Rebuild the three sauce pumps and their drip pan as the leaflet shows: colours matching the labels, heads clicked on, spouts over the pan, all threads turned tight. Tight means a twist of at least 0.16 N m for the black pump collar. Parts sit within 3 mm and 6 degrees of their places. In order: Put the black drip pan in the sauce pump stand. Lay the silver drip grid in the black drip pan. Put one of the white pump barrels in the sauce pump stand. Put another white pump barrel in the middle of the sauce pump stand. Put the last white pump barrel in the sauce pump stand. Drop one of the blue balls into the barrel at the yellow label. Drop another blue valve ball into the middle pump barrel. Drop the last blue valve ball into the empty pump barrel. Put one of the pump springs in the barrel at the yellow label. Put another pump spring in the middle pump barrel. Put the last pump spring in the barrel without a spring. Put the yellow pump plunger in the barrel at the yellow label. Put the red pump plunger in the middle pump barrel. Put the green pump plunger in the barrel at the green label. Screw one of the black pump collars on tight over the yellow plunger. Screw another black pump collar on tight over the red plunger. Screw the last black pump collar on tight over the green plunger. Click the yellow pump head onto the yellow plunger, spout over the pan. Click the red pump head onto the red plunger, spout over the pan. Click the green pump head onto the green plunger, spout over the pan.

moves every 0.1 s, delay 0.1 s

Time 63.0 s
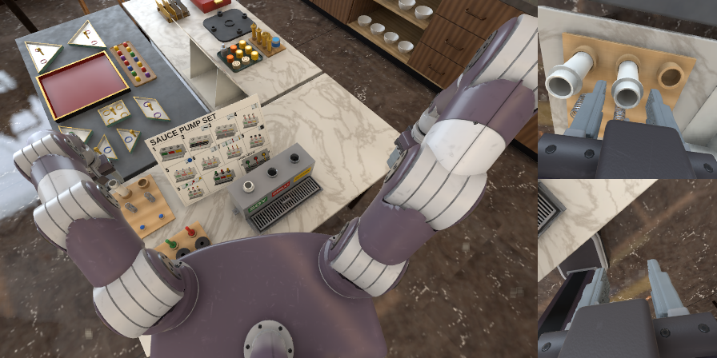C562 R602662348500600500599500515048e576551312 L359705352500600499581500559033e398605313

hold
L500498499
L500492499
L501484499
L505476498
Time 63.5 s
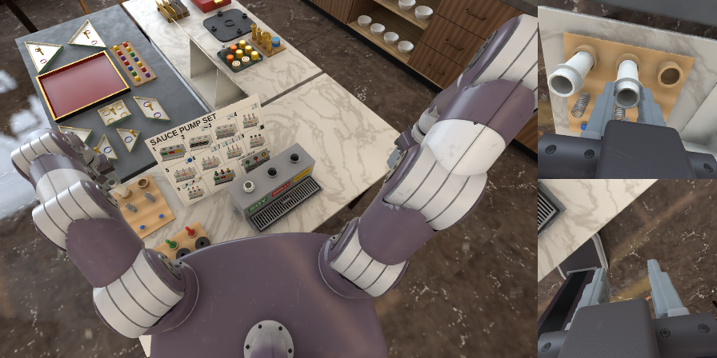C562 R602662348500600500599500515048e576551312 L359703352500600500581500559030e398604313

L511471496
L525472492500500500500
L539474488
L550473486
L556472486
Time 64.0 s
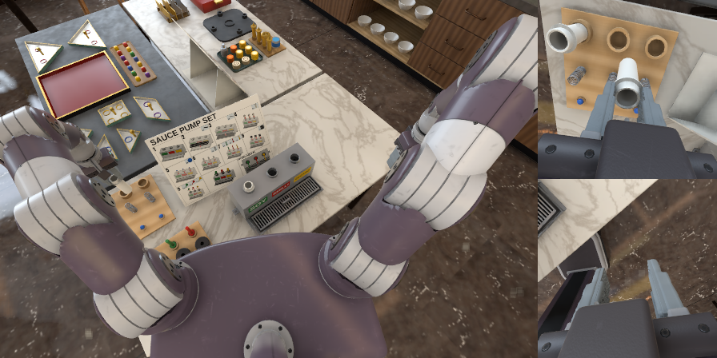C562 R602662348500600500599500515048e576551312 L376687348498600500581501559030e408580311

L559471487
L559471488
L554474490
L548478492
L546485494
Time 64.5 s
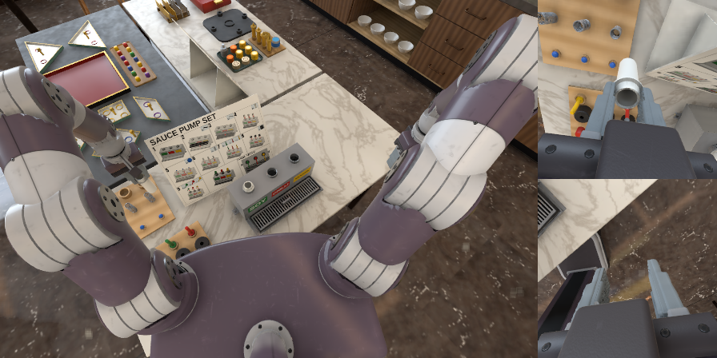C562 R602663348500600500599500515048e575551312 L403674343498600500581501559030e423563307

L549491496
L555493498
L562494499
L565495501
L565495504
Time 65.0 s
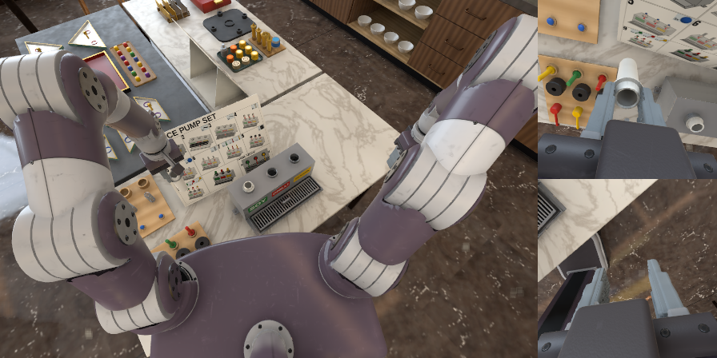C562 R602663348500600500599500515048e576551312 L433670342498600500581502559030e440555305

L564496507
L564496509501500499500
L564496512
L564496514
L561498517
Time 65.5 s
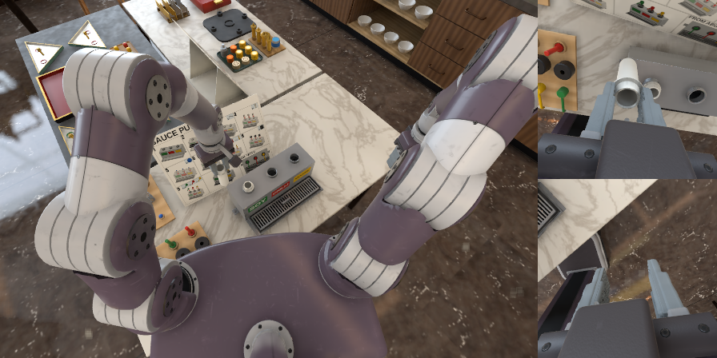C562 R602663348500600500599500515048e575551312 L472667349498600500581502559030e464556307

L558499518
L548500516
L538501513
L534505513
L532509514
